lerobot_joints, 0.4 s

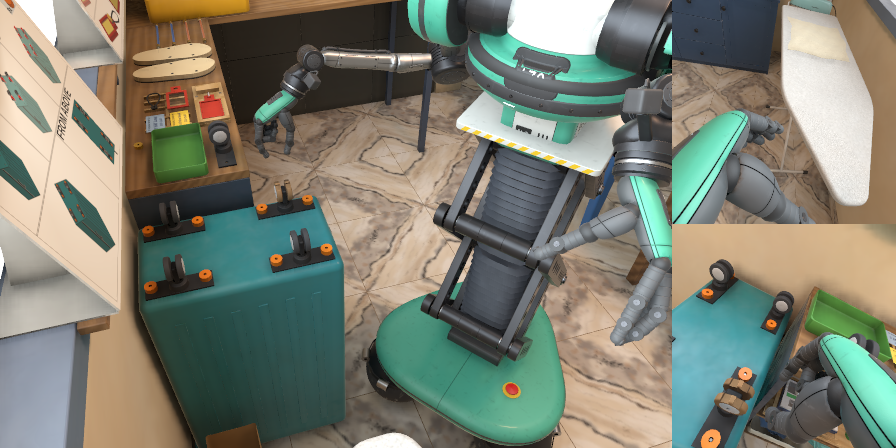R joints -38 5 57 126 51 -63 1, 211 -509 845, 16 20 -97, 78 -62 0, 20, tips 15 23 124, 15 71 125, 6 44 75, -10 40 66, -22 40 60. L joints 70 65 -57 135 -136 97 -34, 483 211 1109, 59 -40 -70, -36 -91 21, 96, tips 15 12 123, 21 -106 124, 4 -106 125, -13 -107 122, -28 -104 102. Torso joints 299. Base. Camera 944 232 1568, -58 -45 -68, -60 80 -2
{"right_j1.pos": -37.9, "right_j2.pos": 4.9, "right_j3.pos": 57.0, "right_j4.pos": 125.7, "right_j5.pos": 51.3, "right_j6.pos": -63.1, "right_j7.pos": 1.2, "right_grip.pos": 21, "right_thumb_x.pos": 14.9, "right_thumb_y.pos": 22.6, "right_thumb_z.pos": 124.0, "right_index_x.pos": 15.3, "right_index_y.pos": 71.1, "right_index_z.pos": 124.9, "right_middle_x.pos": 6.2, "right_middle_y.pos": 43.7, "right_middle_z.pos": 74.5, "right_ring_x.pos": -9.8, "right_ring_y.pos": 40.1, "right_ring_z.pos": 66.1, "right_little_x.pos": -21.6, "right_little_y.pos": 39.6, "right_little_z.pos": 59.6, "left_j1.pos": 70.2, "left_j2.pos": 65.5, "left_j3.pos": -57.3, "left_j4.pos": 135.2, "left_j5.pos": -136.1, "left_j6.pos": 96.6, "left_j7.pos": -34.4, "left_grip.pos": 100, "left_thumb_x.pos": 15.1, "left_thumb_y.pos": 12.0, "left_thumb_z.pos": 123.1, "left_index_x.pos": 21.1, "left_index_y.pos": -105.6, "left_index_z.pos": 124.2, "left_middle_x.pos": 4.0, "left_middle_y.pos": -106.2, "left_middle_z.pos": 125.3, "left_ring_x.pos": -12.6, "left_ring_y.pos": -106.9, "left_ring_z.pos": 121.5, "left_little_x.pos": -28.1, "left_little_y.pos": -104.4, "left_little_z.pos": 102.2, "t1.pos": 298.7, "forward.pos": 0.0, "left.pos": 0.0, "turn_left.pos": 0.0}

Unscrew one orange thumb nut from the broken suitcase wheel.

{"right_j1.pos": -40.7, "right_j2.pos": 12.5, "right_j3.pos": 54.7, "right_j4.pos": 120.6, "right_j5.pos": 60.0, "right_j6.pos": -60.8, "right_j7.pos": -5.7, "right_grip.pos": 21, "right_thumb_x.pos": 14.7, "right_thumb_y.pos": 22.5, "right_thumb_z.pos": 124.0, "right_index_x.pos": 15.2, "right_index_y.pos": 71.3, "right_index_z.pos": 124.9, "right_middle_x.pos": 6.1, "right_middle_y.pos": 43.7, "right_middle_z.pos": 74.9, "right_ring_x.pos": -9.9, "right_ring_y.pos": 40.4, "right_ring_z.pos": 66.7, "right_little_x.pos": -21.4, "right_little_y.pos": 39.6, "right_little_z.pos": 59.7, "left_j1.pos": 70.3, "left_j2.pos": 65.3, "left_j3.pos": -57.3, "left_j4.pos": 135.2, "left_j5.pos": -136.1, "left_j6.pos": 96.8, "left_j7.pos": -34.4, "left_grip.pos": 100, "left_thumb_x.pos": 15.1, "left_thumb_y.pos": 12.0, "left_thumb_z.pos": 123.1, "left_index_x.pos": 21.1, "left_index_y.pos": -105.6, "left_index_z.pos": 124.2, "left_middle_x.pos": 4.0, "left_middle_y.pos": -106.2, "left_middle_z.pos": 125.3, "left_ring_x.pos": -12.6, "left_ring_y.pos": -106.9, "left_ring_z.pos": 121.5, "left_little_x.pos": -28.1, "left_little_y.pos": -104.4, "left_little_z.pos": 102.2, "t1.pos": 298.0, "forward.pos": 0.2, "left.pos": 0.0, "turn_left.pos": 0.0}
